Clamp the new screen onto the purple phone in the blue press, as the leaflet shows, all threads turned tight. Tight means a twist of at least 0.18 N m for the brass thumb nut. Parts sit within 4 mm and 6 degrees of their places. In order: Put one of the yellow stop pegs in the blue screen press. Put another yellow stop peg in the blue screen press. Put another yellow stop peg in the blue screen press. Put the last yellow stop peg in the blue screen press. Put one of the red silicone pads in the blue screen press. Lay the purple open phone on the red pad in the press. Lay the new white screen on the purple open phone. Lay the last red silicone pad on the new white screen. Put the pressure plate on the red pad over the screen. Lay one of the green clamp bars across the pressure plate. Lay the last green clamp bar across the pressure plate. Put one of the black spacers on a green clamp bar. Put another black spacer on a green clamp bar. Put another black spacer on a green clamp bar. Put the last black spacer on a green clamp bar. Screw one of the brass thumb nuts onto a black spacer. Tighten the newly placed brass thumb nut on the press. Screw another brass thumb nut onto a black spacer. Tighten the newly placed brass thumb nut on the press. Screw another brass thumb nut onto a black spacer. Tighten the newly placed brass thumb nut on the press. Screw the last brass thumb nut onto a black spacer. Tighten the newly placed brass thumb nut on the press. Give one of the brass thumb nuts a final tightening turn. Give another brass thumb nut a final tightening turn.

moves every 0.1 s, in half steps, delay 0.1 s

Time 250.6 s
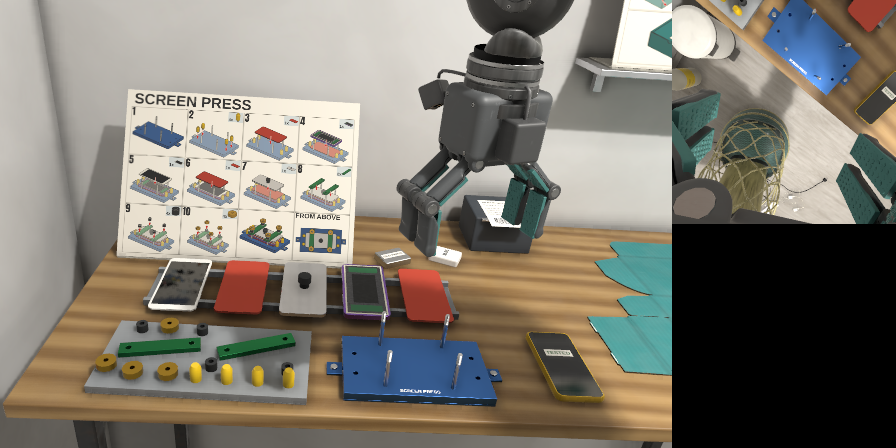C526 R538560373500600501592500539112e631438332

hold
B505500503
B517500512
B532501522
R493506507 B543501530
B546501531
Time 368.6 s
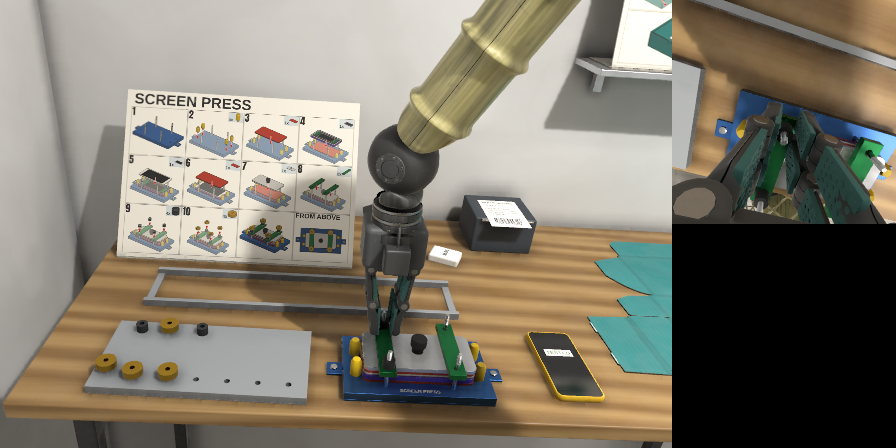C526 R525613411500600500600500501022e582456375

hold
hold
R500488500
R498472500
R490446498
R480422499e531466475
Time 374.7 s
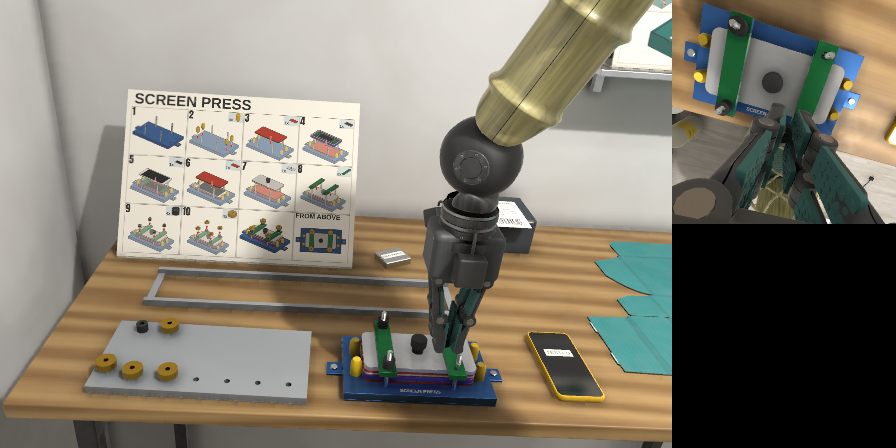C526 R544604392499600500600501501010e593442362

R521506493e504500499
hold
R500502500
hold
hold
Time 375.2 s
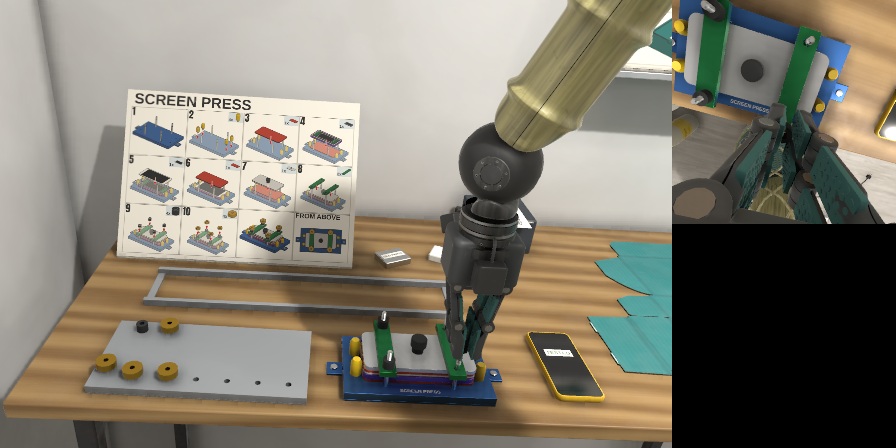C526 R548605391500600500600500501010e595441361

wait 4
R500502500
R500506500
R498510498
R498510498
R500510500
R502510500499500504500
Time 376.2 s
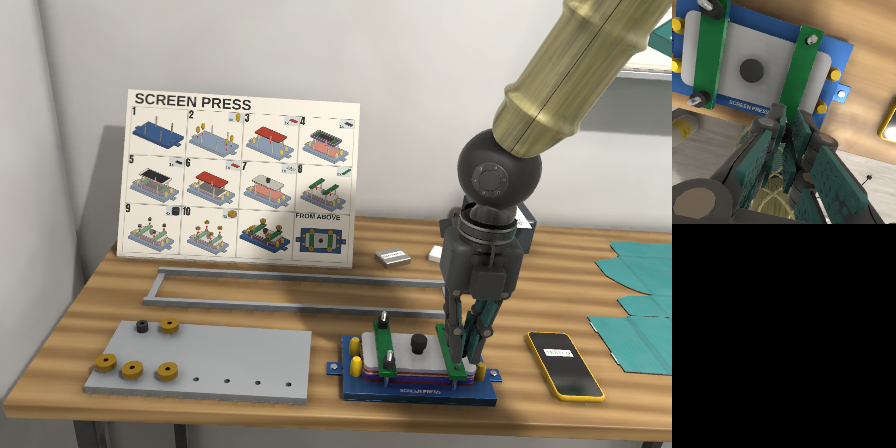C526 R548607391500600500600500501010e593442362

R504512499501500508500
R504510499501500508500
R502510498499500506500
R502512498
R502512500500500498500
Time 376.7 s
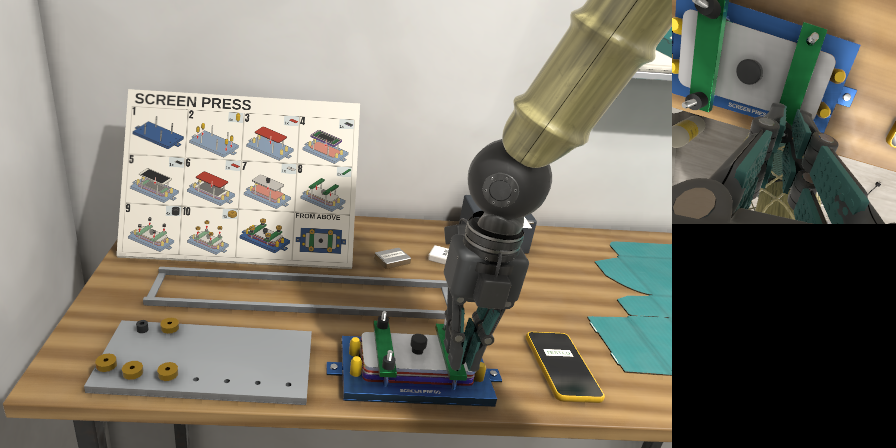C526 R548609391494600500600506501010e596443365

R500512498501500494500
R498510498500500490500
R498512500499500492500
R498510500501500494500
R498504500500500498500
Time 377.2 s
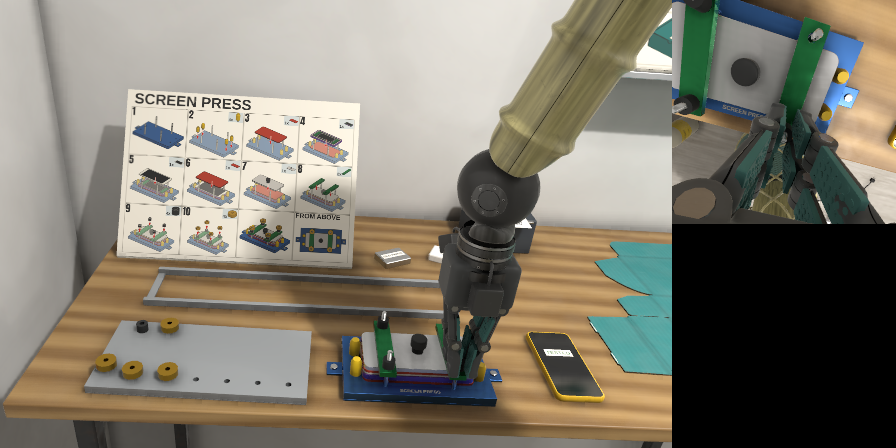C526 R548612391499600500600501501010e589445365

hold
hold
R500500500
hold
hold
